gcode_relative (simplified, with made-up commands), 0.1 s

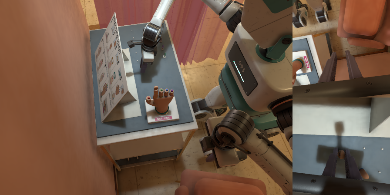R 492 -249 799, 18 -2 -98, -13 -99 0, 20. L 370 282 1020, -1 1 -100, 6 100 1, 25. Base. Camera 594 403 1742, -8 -45 -89, -98 20 -1

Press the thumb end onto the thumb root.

T1 G91 G1 X-5.0 Y11.4 Z15.0 A0.0 B0.0 C0.0 S9.1
